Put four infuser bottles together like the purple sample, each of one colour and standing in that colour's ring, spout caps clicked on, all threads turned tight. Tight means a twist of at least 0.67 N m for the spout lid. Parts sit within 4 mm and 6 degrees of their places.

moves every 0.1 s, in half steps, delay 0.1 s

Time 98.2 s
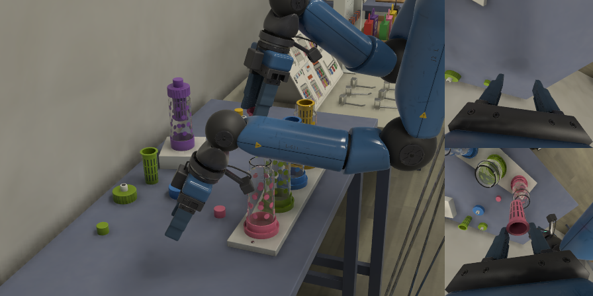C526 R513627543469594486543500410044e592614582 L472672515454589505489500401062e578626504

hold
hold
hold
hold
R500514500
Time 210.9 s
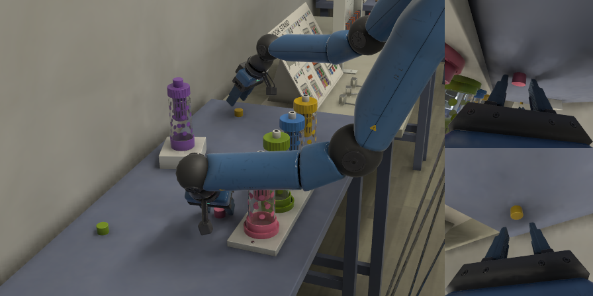C526 R505686712457582537434500425044e588617640 L493695568519575564404500528044e557632511

hold
hold
hold
L500500500500500500473
hold
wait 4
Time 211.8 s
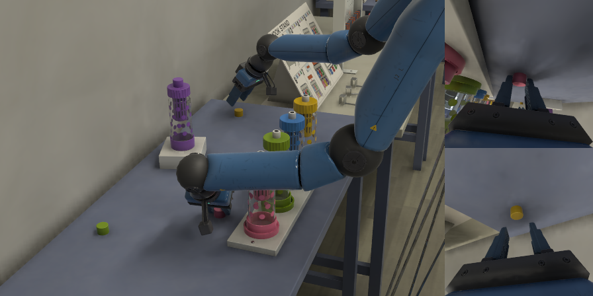C526 R505686712457582537434500425044e588617640 L493695568518575564404500527026e557632511

hold
hold
L500490500500500500490
L500472500
L504448498500498500500
L507420495500494500500
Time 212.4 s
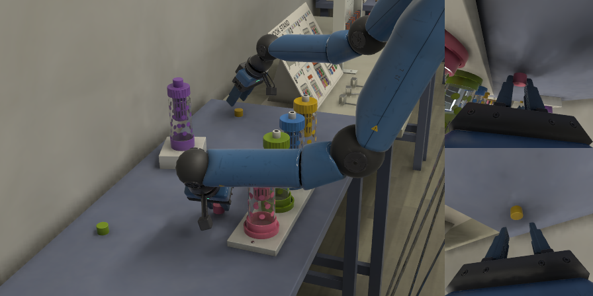C526 R505687712457582537434500425044e588617640 L493691568518575563404500527026e558632511

L509402492500492500500
L511398491500492500500
L514404487502490499500
L517412484502486499500
L523422477502480499500
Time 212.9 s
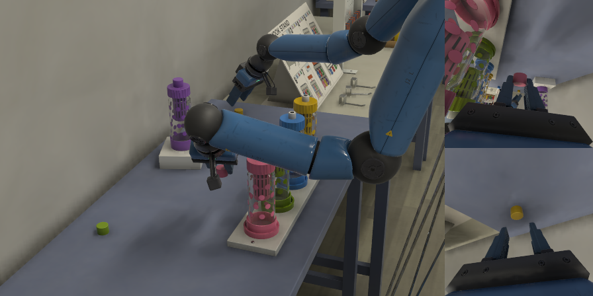C526 R505687712457582537434500425044e588617640 L496663565510575565401499516026e566635508

L532428469501472497500
L539430464499468498500
L540430461500466500500
L539434459502464499500
L539444459502464499500
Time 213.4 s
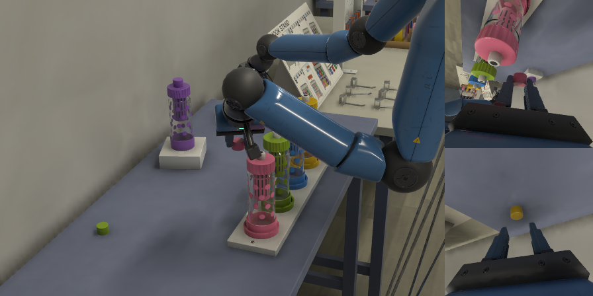C526 R505686712457582537434500425044e588617640 L506643555490575565401500486026e581638504

L539460459500464500500
L539476459500466500500
L530494468500474500500
L513510486500488500500
L503516497
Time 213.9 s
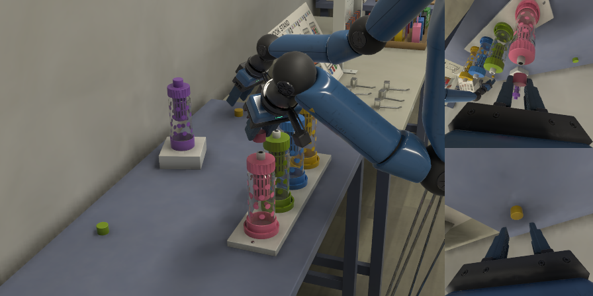C526 R505686712457582537434500425044e588617640 L514638546474575561408499461026e595638502

hold
hold
hold
hold
hold
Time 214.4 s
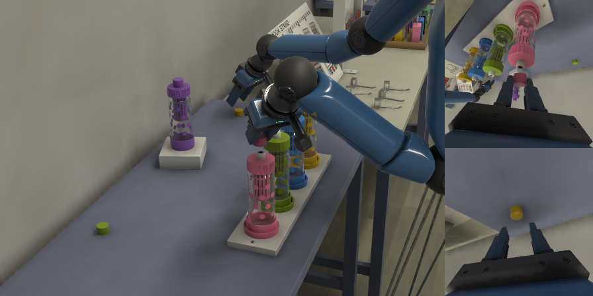C526 R505687712457582537434500425044e588617640 L514640546474575561408500461026e597638501

hold
L500498500
hold
hold
hold
R500518500 L503514501
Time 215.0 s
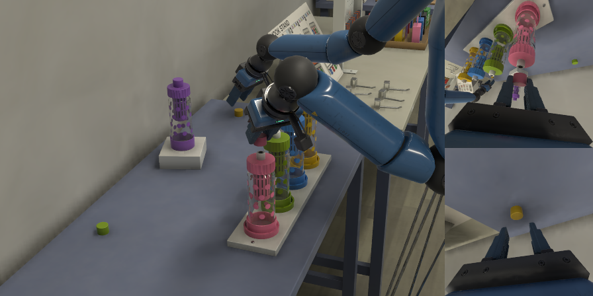C526 R505687712457582537434500425044e588617640 L514640546474575561408500461026e597638501

R499536498 L503530503
R501540497 L501530502
R500534500 L500522500500498500500
R502520499 L502512499
R500504500
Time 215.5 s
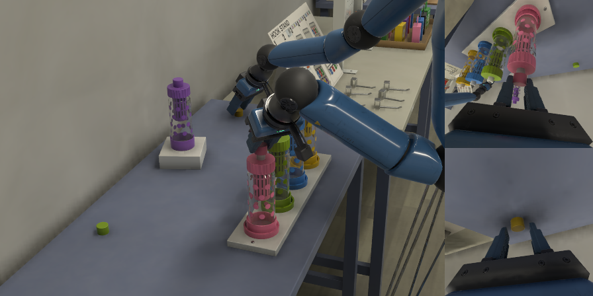C526 R505695712457582537434500425044e585613642 L515646546474575561408500461026e601637501

hold
hold
L500510500
L498520501
L499522503
